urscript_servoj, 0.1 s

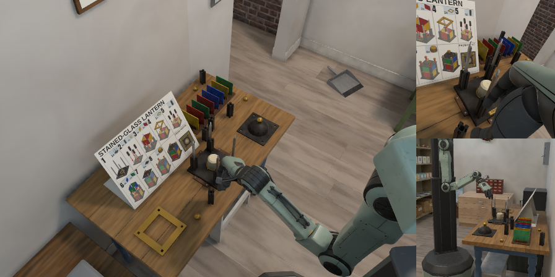R joints -51 -5 125 -19 -83 55, 403 336 178, 1 33 -94, 100 -2 0, 23, tips 20 27 148, 20 85 150, 8 52 89, -13 48 80. Torso joints 747. Base. Camera -252 419 1285, 61 -3 -79, -5 -100 1
servoj([-0.8940, -0.0944, 2.1809, -0.3275, -1.4401, 0.9618])
rq_move(204)
set_thumb([0.020, 0.027, 0.148])
set_index([0.020, 0.085, 0.150])
set_middle([0.008, 0.052, 0.089])
set_ring([-0.013, 0.048, 0.080])
set_torso([0.747])
set_base([0.000, 0.000, 0.0000])

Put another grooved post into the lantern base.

servoj([-0.9144, -0.1429, 2.0846, -0.3779, -1.3065, 1.1153])
set_thumb([0.019, 0.026, 0.148])
set_index([0.019, 0.085, 0.150])
set_middle([0.007, 0.052, 0.089])
set_base([0.000, 0.000, 0.0003])
